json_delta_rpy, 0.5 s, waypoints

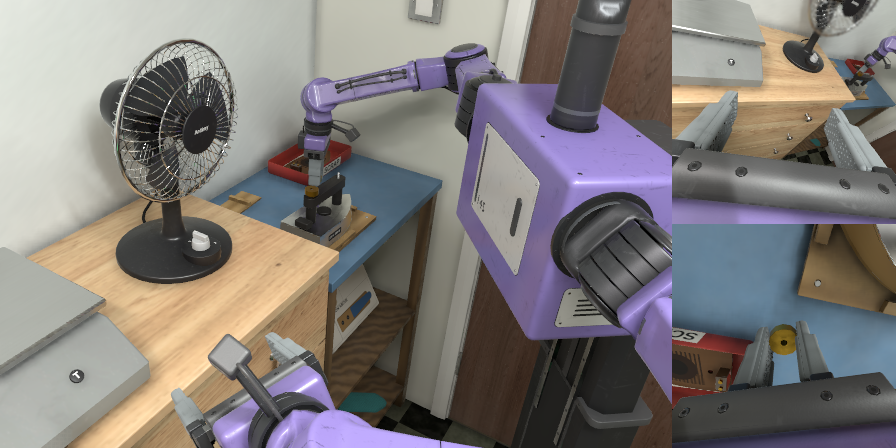R 319 -628 54, 1 0 -100, 29 96 0, 27. L 511 301 321, 35 -87 -36, -87 -44 22, 94. Base. Camera 495 757 775, -14 -84 -52, -99 13 5

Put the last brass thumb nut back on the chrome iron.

{"right": {"position": {"x": -5.9, "y": 17.3, "z": 50.0}, "rotation": {"roll": 0.1, "pitch": 0.2, "yaw": 51.0}, "grip": 0.00}, "left": {"position": {"x": 0.1, "y": 0.0, "z": -0.1}}}
